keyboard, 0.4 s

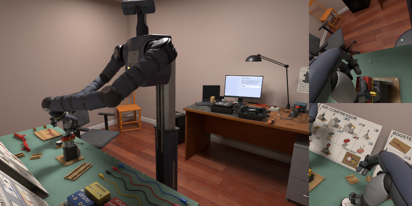R -593 400 1118, 5 81 -58, -52 -48 -71, 46, tips 15 16 124, 24 77 126, 7 77 126, -10 40 66, -21 39 60. L -447 398 958, 0 100 0, -24 0 -97, 6, tips 20 -30 106, 18 -60 107, 7 -43 64, -10 -41 58, -22 -41 52. Base. Camera 1383, 0 23 97, 100 2 0

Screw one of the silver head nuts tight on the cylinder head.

L> a1 r2 s1 q15 z2 thumb -1 2 0
